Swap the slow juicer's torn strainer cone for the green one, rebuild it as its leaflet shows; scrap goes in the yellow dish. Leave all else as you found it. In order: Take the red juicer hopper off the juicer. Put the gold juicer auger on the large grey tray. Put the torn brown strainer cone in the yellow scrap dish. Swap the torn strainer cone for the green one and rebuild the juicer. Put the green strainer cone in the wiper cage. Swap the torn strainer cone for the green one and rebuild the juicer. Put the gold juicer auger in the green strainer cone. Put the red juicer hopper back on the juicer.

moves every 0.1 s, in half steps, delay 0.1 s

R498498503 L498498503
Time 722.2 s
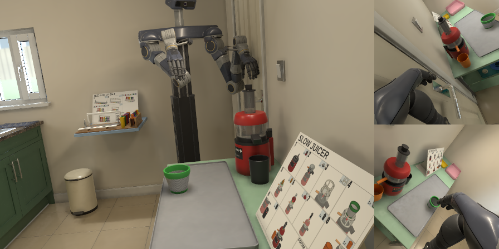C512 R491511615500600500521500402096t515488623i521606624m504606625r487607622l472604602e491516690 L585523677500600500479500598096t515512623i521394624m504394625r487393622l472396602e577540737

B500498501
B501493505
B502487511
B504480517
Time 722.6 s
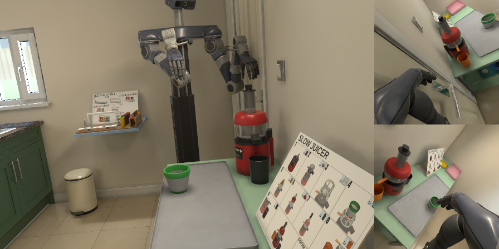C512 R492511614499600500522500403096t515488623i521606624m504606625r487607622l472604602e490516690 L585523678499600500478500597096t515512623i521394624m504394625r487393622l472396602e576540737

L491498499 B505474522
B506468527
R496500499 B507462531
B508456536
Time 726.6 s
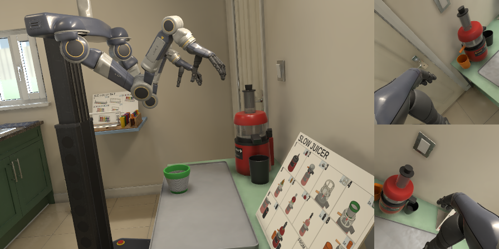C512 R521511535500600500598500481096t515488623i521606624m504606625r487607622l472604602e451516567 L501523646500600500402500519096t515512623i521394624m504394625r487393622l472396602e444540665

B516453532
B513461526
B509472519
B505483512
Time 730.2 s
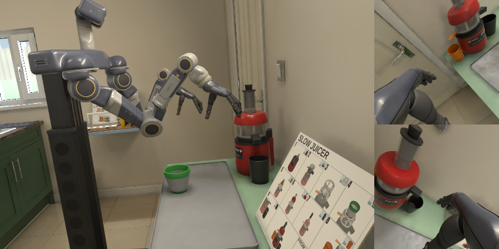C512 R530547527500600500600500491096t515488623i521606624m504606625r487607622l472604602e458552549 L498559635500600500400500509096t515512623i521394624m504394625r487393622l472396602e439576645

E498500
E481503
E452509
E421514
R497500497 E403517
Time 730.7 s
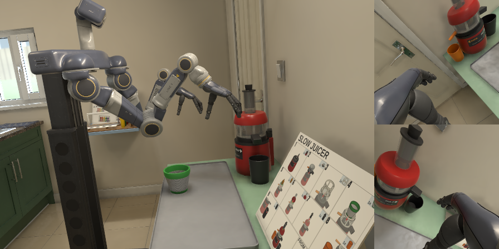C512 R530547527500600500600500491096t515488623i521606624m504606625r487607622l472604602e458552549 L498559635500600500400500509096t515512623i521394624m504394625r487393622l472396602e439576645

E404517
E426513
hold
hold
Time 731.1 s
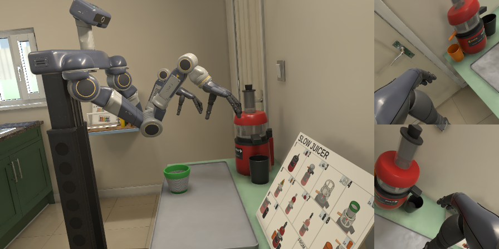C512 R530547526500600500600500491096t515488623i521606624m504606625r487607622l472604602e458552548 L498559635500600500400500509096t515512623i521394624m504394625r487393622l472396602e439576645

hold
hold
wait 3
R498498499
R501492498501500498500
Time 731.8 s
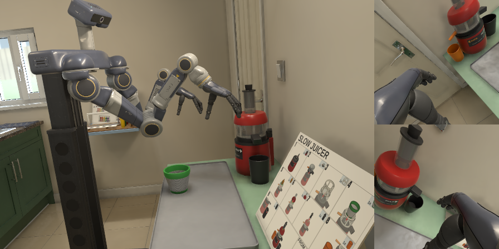C512 R530547526500600500600500491096t515488623i521606624m504606625r487607622l472604602e458552548 L498559635500600500400500509096t515512623i521394624m504394625r487393622l472396602e439576645

R506482492501500494500e509498487
R514472488502498489500e515498476
R517460484503498487500e521496466
R520450481502498483500e525494457
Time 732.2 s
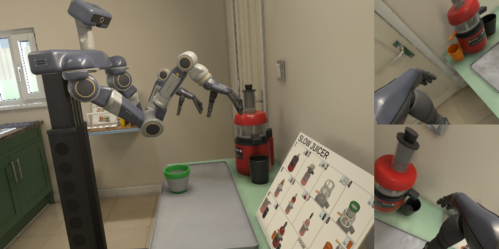C512 R532544525504600500600496492096t515488623i521606624m504606625r487607622l472604602e460552546 L498559635500600500400500509096t515512623i521394624m504394625r487393622l472396602e439576645

R522442478501496479500e524494447
R521436476501494479500e526490436
R518434473499492480500e525490426
R514438472497492480500e521490417
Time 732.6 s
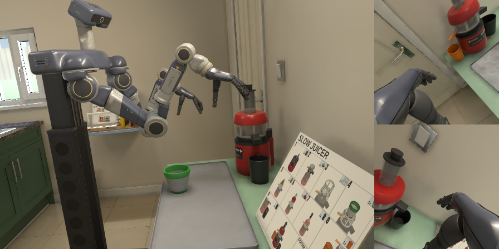C512 R538531521518598501598482495096t515488623i521606624m504606625r487607622l472604602e465550534 L498559635500600500400500509096t515512623i521394624m504394625r487393622l472396602e439576645

R509444471496490483500e517488407
R504452472495488487500e510486403
R498466474496488491500e500486399
R493480473495490495500e492486397
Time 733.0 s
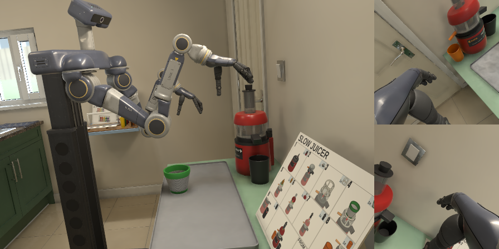C512 R541519515530595500595470503096t515488623i521606624m504606625r487607622l472604602e469547515 L498559635500600500400500509096t515512623i521394624m504394625r487393622l472396602e439576645

R487496470494490501500e483484397
R482512467494490508500e476482399
R477524466497492513500e467482405
R473536465498494517500e463482414
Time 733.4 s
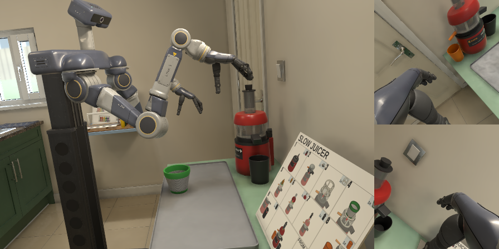C512 R539518509530595497595471512096t515488623i521606624m504606625r487607622l472604602e465544492 L498559635500600500400500509096t515512623i521394624m504394625r487393622l472396602e439576645

R469542464498496519500e458484420
R467546465501498520500e456484428
R467544465503498520500e456484439
R466542469505500519500e459486450
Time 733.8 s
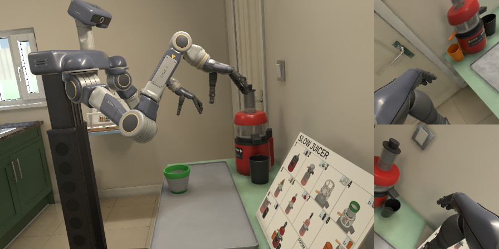C512 R533527501516599496598485515096t515488623i521606624m504606625r487607622l472604602e456540474 L498559635500600500400500509096t515512623i521394624m504394625r487393622l472396602e440576645

R469538475504502517500e463488459
R474530479503502514500e470490470
R480522484502502510500e479494480
R486512491501502506500e489496488
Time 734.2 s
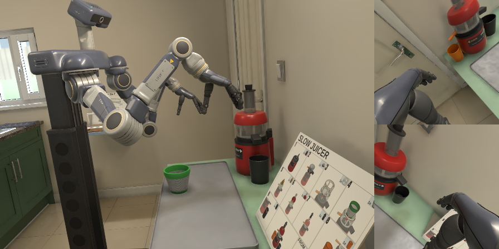C512 R526536495503600499599497514096t515488623i521606624m504606625r487607622l472604602e448538465 L498559634500600500400500509096t515512623i521394624m504394625r487393622l472396602e439576645

R493504498501500504500
hold
R498498500
hold
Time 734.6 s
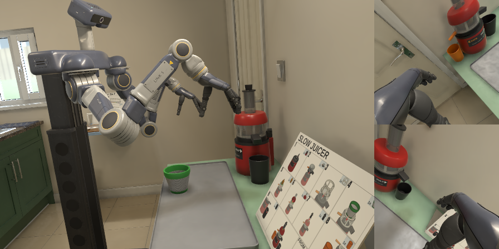C512 R524538494500600500599500514096t515488623i521606624m504606625r487607622l472604602e446537463 L498559635500600500400500509096t515512623i521394624m504394625r487393622l472396602e440576645

hold
hold
R496498501
hold
R496498501
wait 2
Rt500502501i500498501m500498500r500498500l500498501 L509496494492498500500t500498501i500502501m500502500r500503500l500502501
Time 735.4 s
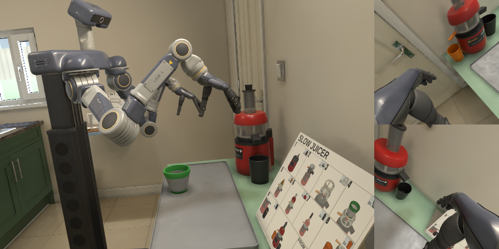C512 R524538494500600500599500514096t515488623i521606624m504606625r487607622l472604602e446537463 L498559635500600500400500509096t515512623i521394624m504394625r487393622l472396602e440576645

R499498502t500510501i500490501m500489500r500489500l500492504 L523492486483498498500t500496501i500505501m500505500r500505500l500503502
Rt500511501i500489501m500488500r500488500l500492504 L536486477475496498500m500505500r500505500
Rt500513500i500488500m500488500r500489500 L544484471468494497500t500495501i500505500m500505500r500505500
Rt500512500i500489500m500488500r500488500l501494503 L548484470464494496500t500493501i500503500m500501500l500503502
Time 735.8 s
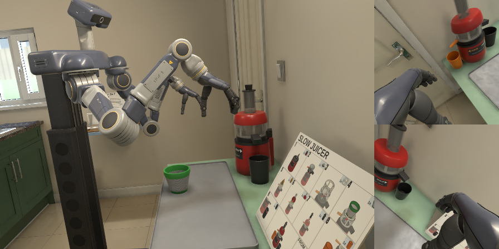C512 R524538494500600500599500514082t515498624i521595626m504595625r488595622l472597606e446537463 L505557630501599485400501506094t515508624i521400625m504399625r488399622l472398604e442575645

Rt500512500i500489500m500488500r500488500l501488503 L546484470462494497500t500482502i500508501m500504500
R496498501t500511500i500495500m500497500r500493500l500491502 L546484470462494497500t500496501i500503501m500502500
Rt500503500m500498500r500498500 L546484470464494496500t500505499i500498500m500501500
Rt500507500i500496500m500497500r500499500l500499500 L544486471464494494500
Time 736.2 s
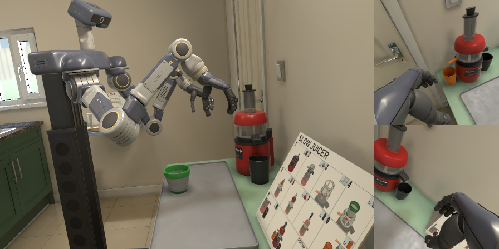C512 R524538494500600500599500514057t515513624i521584626m504585625r488583622l472586609e446537463 L516553622503591458400504501079t515497626i521405626m504402625r488401622l472401605e446573643

Rt501520497i500488499m500492499l500499500 L544488471464494494500
Rt500503500i500498500m500499500 L544488471464492496500
Rt500492500i500503500m500501500 L542486471464492496500
R497500503 L542488471462494497500
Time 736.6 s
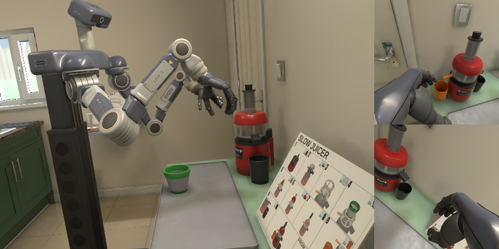C512 R524538494500600500599500514042t515522624i521578625m504581625r488583622l472585609e446537463 L527550614508576435400506495088t515504624i521402626m504402625r488401622l472401605e448574640

L544488469462494497500
L544488471464492496500
L542488469464492496500
L544488469464494496500
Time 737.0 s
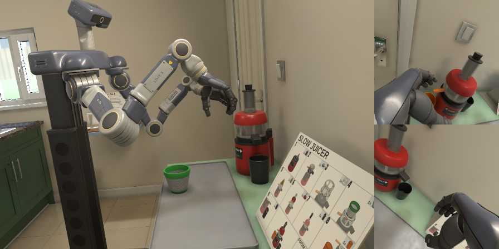C512 R524538494500600500599500514054t515512624i521581625m504582625r488583622l472585609e446537463 L537547607513555417401506488088t515505624i521402626m504402625r488401622l472401605e448574636

L546488468462494497500
L546488468462492497500
L545490464464492496500
L546488462464494496500
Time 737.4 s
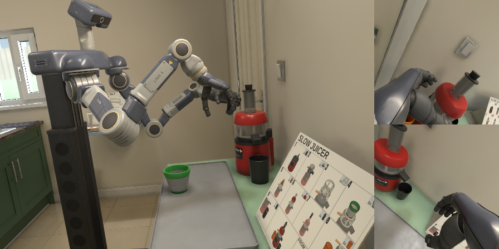C512 R524538494500600500599500514054t515512624i521581625m504582625r488583622l472585609e446537463 L548543599518529406402504482088t515505624i521402626m504402625r488401622l472401605e449575632

L551488457464498496500
L556488443468504497500
L556490433473512500500
L541494441485516499500
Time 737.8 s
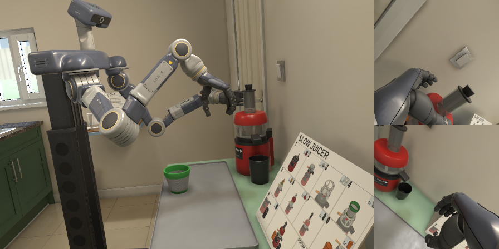C512 R524538494500600500599500514054t515512624i521581625m504582625r488583622l472585609e446537463 L560540587516504401401501484088t515505624i521402626m504402625r488401622l472401605e453573627

L525496457496514499500
L509496479500508498500
hold
L496498501500500500500
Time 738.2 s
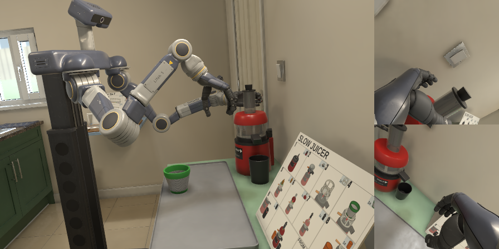C512 R524538494500600500599500514054t515512624i521581625m504582625r488583622l472585609e446537463 L565539579508500400400501492088t515505624i521402626m504402625r488401622l472401605e461567624

hold
Lt500496500i500503500m500504500r500504500l501501501
L500498490500506500500t500495500i500504500m500505500r500505500l501502501
L498496476500512500500i500504500m500505500r500505500l500503502
L500494459500520500500t500496500i500504500m500505500r500505500l500505502
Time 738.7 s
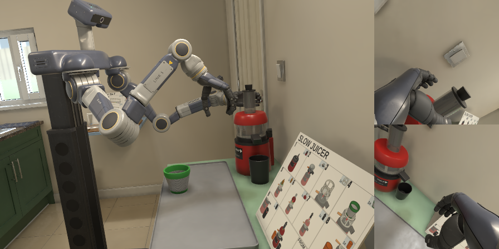C512 R524538494500600500599500514054t515512624i521581625m504582625r488583622l472585609e446537463 L565539578506500400400500494081t515501625i521405626m504405625r488405622l472403606e462567624

L499494445500526500500t500496500i500504500m500505500r500505500l500503501
L499494435500528500500t500496500m500505500r500505500l500503501
L496498433500526500500t500496500i500504500m500505500r500505500l500509502
L492498442500522500500t500496500i500504500m500505500r500505500l500509501
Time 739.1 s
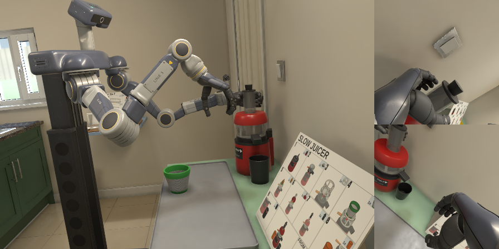C512 R524538494500600500599500514054t515512624i521581625m504582625r488583622l472585609e446537463 L564538566488500401401500512071t515496625i521410626m504411625r488411622l472407608e469560622

L492498457500518500500t500496500m500505500r500505500l500507501
L492498469500514500500t500496500i500504500m500505500r500505500l500505500
L493498479500510500500t500496500i500504500m500505500r500505500l500505500
L495498489t500496500i500504500m500505500r500505500l500504500
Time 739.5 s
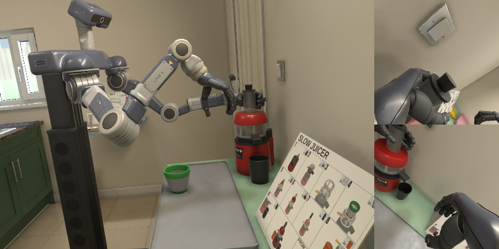C512 R524538494500600500599500514054t515512624i521581625m504582625r488583622l472585609e446537463 L563538556473499404404500527061t515492625i521414626m504417625r488417622l472418609e474553618

Lt500501500i500504500m500505500r500505500l500505500
Li500505500m500505500r500505500l500505500
Li500504500m500505500r500505500l500505500
Li500505500m500505500r500505500l500505500
